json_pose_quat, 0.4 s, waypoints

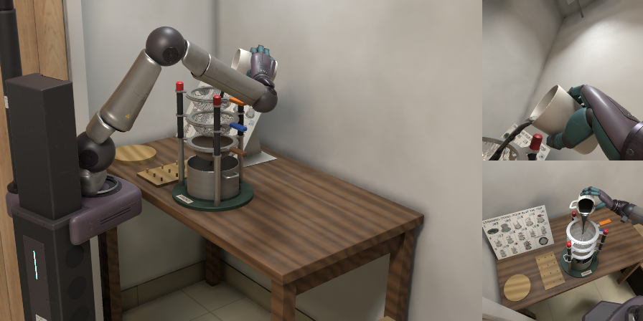R 617 -116 426, 62 71 -34, 42 7 91, 77, tips 17 0 124, 20 93 125, 4 92 125, -13 92 121, -28 91 109. Base. Camera -1103 -1334 937, 75 55 -36, 59 -81 1
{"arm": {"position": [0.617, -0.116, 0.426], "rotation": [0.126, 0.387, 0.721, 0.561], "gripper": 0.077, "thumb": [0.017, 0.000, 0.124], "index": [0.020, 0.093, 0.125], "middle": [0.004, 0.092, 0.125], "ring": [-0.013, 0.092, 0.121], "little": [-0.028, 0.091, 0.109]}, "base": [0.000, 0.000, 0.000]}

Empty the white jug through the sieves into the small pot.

{"arm": {"position": [0.614, -0.114, 0.426], "rotation": [0.158, 0.367, 0.733, 0.550], "gripper": 0.062, "thumb": [0.016, 0.023, 0.124], "index": [0.020, 0.081, 0.126], "middle": [0.005, 0.087, 0.125], "ring": [-0.012, 0.089, 0.121], "little": [-0.028, 0.090, 0.109]}}
